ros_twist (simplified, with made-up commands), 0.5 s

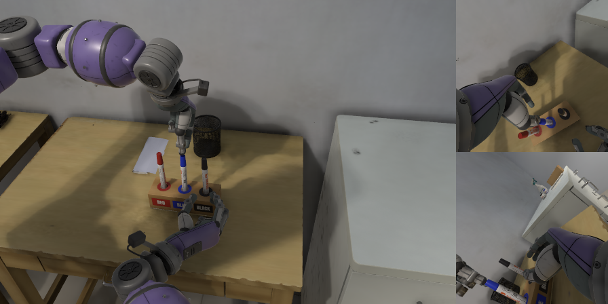R 550 57 839, 57 82 0, 82 -57 -5, 25, tips 15 26 124, 23 66 125, 7 67 125, -10 40 66. L 568 163 906, -19 -20 -96, -67 -69 28, 9, tips 16 -30 124, 15 -66 125, 7 -43 74, -10 -40 66. Base. Camera 280 -438 1428, 43 64 -63, 83 -56 0

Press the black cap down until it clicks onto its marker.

right_twist: {linear: {x: 0.000, y: 0.000, z: 0.000}, angular: {x: 0.00, y: 0.00, z: 0.00}}
right_gripper: {position: 0.026}
right_thumb: {thumb_x: 0.000, thumb_y: 0.000, thumb_z: 0.000}
right_index: {index_x: 0.000, index_y: 0.000, index_z: 0.000}
right_middle: {middle_x: 0.000, middle_y: 0.000, middle_z: 0.000}
right_ring: {ring_x: 0.000, ring_y: 0.000, ring_z: 0.000}
left_twist: {linear: {x: 0.061, y: -0.062, z: 0.039}, angular: {x: 0.00, y: 0.00, z: 0.00}}
left_gripper: {position: 0.011}
left_thumb: {thumb_x: -0.004, thumb_y: 0.021, thumb_z: 0.005}
left_index: {index_x: 0.000, index_y: 0.000, index_z: 0.000}
left_middle: {middle_x: 0.000, middle_y: 0.000, middle_z: 0.000}
left_ring: {ring_x: 0.000, ring_y: 0.000, ring_z: 0.000}
cmd_vel: {linear: {x: 0.000, y: 0.000}, angular: {z: 0.000}}
